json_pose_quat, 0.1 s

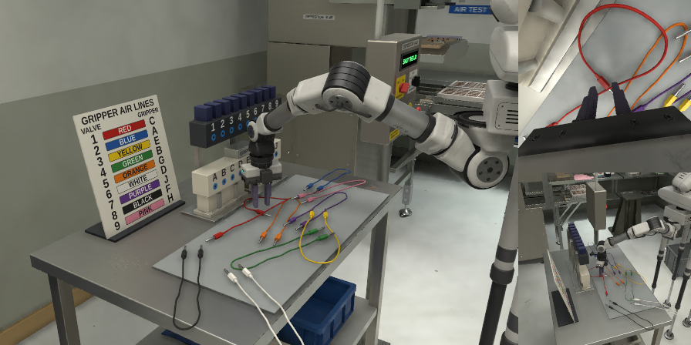R 799 -72 49, 1 -1 -100, -73 -68 0, 27. Base. Camera 346 1189 652, 32 -88 -35, -94 -34 0
{"arm": {"position": [0.799, -0.072, 0.049], "rotation": [0.004, 0.916, -0.401, 0.006], "gripper": 0.027}, "base": [0.000, 0.000, 0.000]}

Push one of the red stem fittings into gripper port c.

{"arm": {"position": [0.801, -0.074, 0.043]}}
